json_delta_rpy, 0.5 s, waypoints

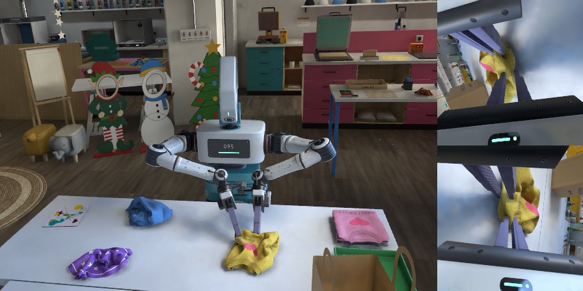R 528 89 803, 65 37 -66, 71 0 70, 9. L 503 159 795, 81 0 -58, -58 0 -81, 22. Base. Camera 1930 280 1725, -92 -17 -35, -17 99 -4

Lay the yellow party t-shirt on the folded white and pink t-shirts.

{"right": {"position": {"x": -0.2, "y": 0.1, "z": 0.0}, "rotation": {"roll": 0.1, "pitch": -0.1, "yaw": -0.1}, "grip": 0.06}, "left": {"position": {"x": -34.6, "y": 32.6, "z": 45.9}, "rotation": {"roll": -6.9, "pitch": 9.2, "yaw": -8.0}, "grip": 0.37}, "base": {"forward": -0.1, "left": 0.0, "turn_left": 0.0}}
